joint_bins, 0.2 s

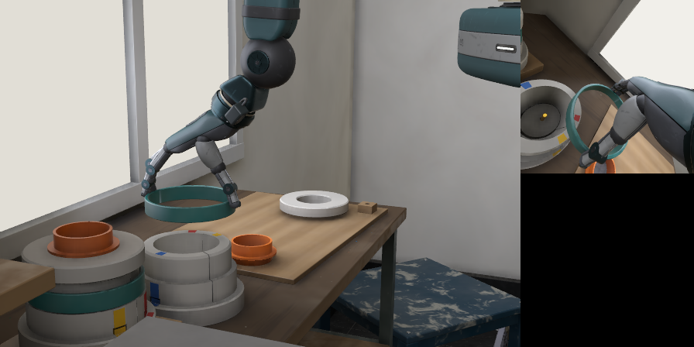R joints 27 53 123 -34 0, 487 -204 128, 2 -1 -100, 89 -46 2, 96, tips 15 -25 116, 22 118 117, 4 118 119. Torso joints 785. Base. Camera 471 835 404, -8 -97 -22, -100 8 0

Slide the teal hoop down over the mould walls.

110 125 139 120 129 255 128 128 128 128 128 128 128 128 128 128 128 128 128
